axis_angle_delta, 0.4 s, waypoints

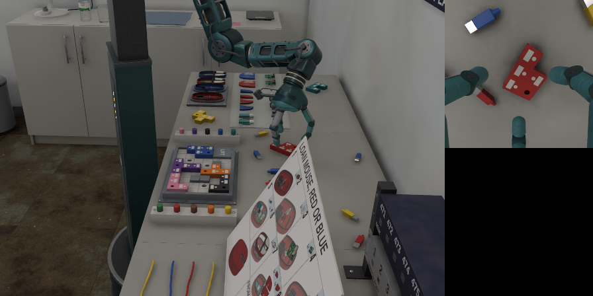R 284 -323 57, 0 0 -100, 87 49 0, 80, tips 0 -48 152, 42 24 152, -42 24 152. Base. Camera -278 -1464 687, 27 84 -47, 95 -30 0

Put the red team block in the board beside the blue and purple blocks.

position: 0.0 0.0 -2.0; rotation: -0.35 -0.68 0.65 0.3; gripper: 8.1; thumb: 0.0 0.0 0.0; index: 0.0 0.0 0.0; middle: 0.0 0.0 0.0
base: 0.0 0.0 0.0
